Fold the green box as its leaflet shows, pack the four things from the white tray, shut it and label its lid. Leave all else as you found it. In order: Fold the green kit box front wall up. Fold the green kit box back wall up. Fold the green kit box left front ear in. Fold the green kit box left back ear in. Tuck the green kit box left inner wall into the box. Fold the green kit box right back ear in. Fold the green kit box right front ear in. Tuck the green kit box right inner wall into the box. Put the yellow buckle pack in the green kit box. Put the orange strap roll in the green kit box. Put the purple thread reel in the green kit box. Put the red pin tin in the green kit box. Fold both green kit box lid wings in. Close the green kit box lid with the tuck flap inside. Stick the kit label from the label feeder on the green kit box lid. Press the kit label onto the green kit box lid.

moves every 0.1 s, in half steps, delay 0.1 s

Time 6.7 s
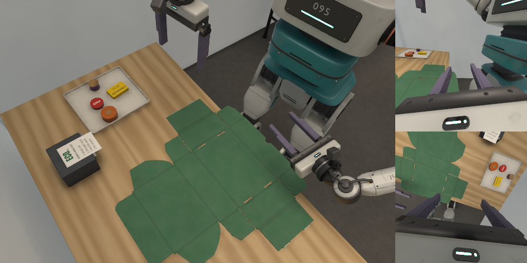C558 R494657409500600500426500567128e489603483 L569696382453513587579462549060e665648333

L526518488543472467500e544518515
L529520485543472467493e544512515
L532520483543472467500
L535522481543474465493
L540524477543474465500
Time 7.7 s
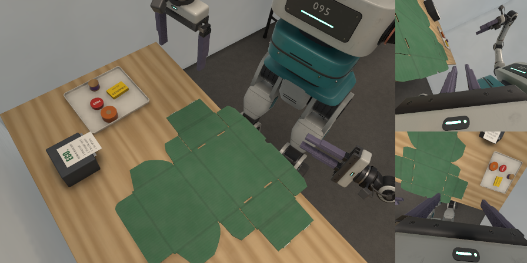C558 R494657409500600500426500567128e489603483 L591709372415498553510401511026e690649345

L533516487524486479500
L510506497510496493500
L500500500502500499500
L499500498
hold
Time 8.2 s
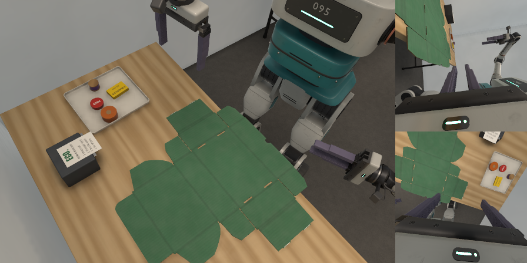C558 R494657409500600500426500567128e489603483 L595711370412500548500400500026e694648347

R502502499
R505506494498500497500
R513512488497502492500
R520518480496504488500
R528524474495504486500
R536528468492504483500
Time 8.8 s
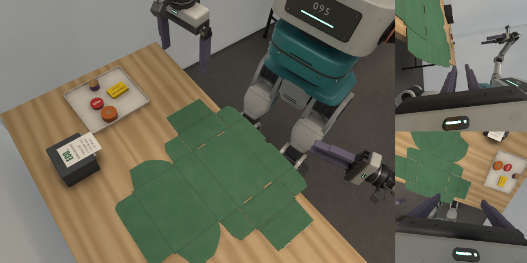C558 R497660406506600497427506568128e488605481 L595711370412500548500400500026e694648347

R544532462491506479500
R550534457489510473500
R555536453487512470500
R562534450487514467500
R567532446489518463500e487552482
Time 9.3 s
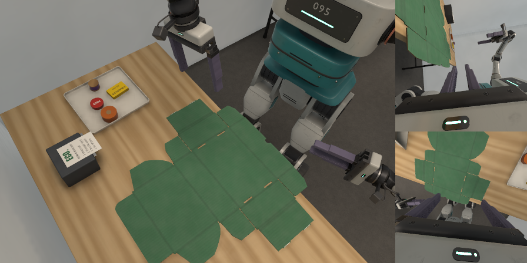C558 R511669394528595487437529572128e485614477 L595711370412500548500400500026e694648347

R571530441490520457500e487560482
R572526440491524454500e489562486
R571520438492528450500e492566489
R570516437494532446500e494568492
R562512433498536444500e495574494
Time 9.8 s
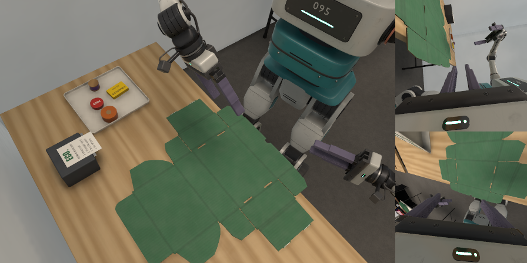C558 R530676378560574470472554580128e482631473 L595711370412500548500400500026e694648347

R558506431501540442500e501582494
R558498428504544436500 Le501502502
R564492429510548430500
R567482429516550422500e515588496
R566470435520548417500e524594495
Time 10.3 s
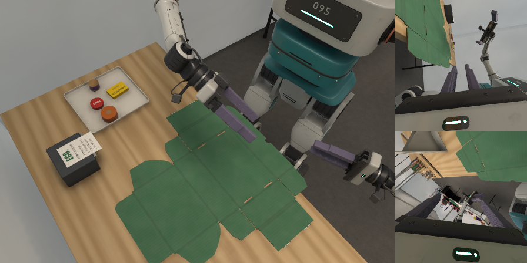C558 R547676359575535444538546580128e484653471 L595711370412500548500400500026e694648347

R555466440525546411500e529594498
R537468447530546407500e534590502
R513476455533546405500e540592507
R492484463535546401500
R471498469535544398500
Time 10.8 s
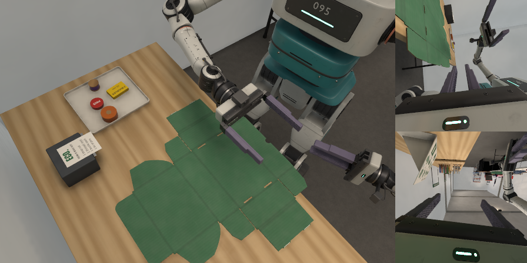C558 R556669344552493415577461550128e494676471 L595711370412500548500400500026e694648347

R451510472537544399500
R431520472537544404500e538550504
R419530473539544410500e521524491
R418540475541542416500e508504481
R428552482546538422500e501492474 L500500500
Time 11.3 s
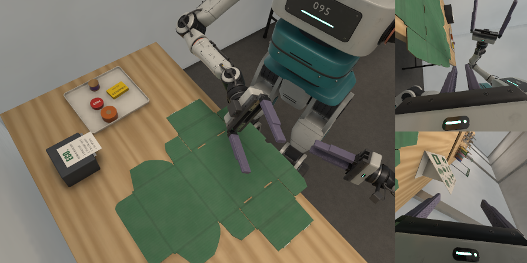C558 R538675336508502400522402500128e501687471 L595711370412500548500400500026e694648347

R442562494547536429500e497484472
R462570509548534434500e495480471
R477572523550532440500e495480471
R492570536550530447500e494480472
R506566548549526452500e495478474
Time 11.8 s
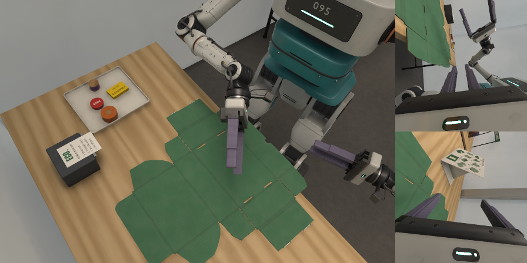C558 R529692339492542410462415463128e500682463 L595711370412500548500400500026e694648347

R514562558549524458500e495478476
R517554565548522464500e494478479
R519544568545518471500e494478482
R514532568540514477500e490478487
R508524564537510482500e490480493
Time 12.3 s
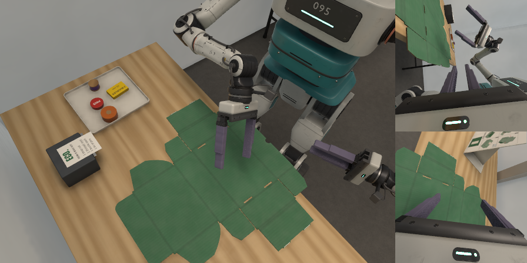C558 R533706355497578438429455446128e499677459 L595711370412500548500400500026e694648347

R502518556531506484500e489480498
R499512548525504486500e486482505
R495508544522504489500e486484508
R495504536517502489500e488486507
R495500526511502492500e490488507
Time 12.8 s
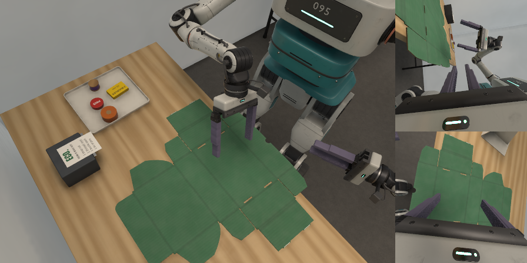C558 R533710369506591459421478442128e495672460 L595711370412500548500400500026e694648347

R496500521508500494500e492490506
R496500515506500495500
R497500510505500496500
hold
hold
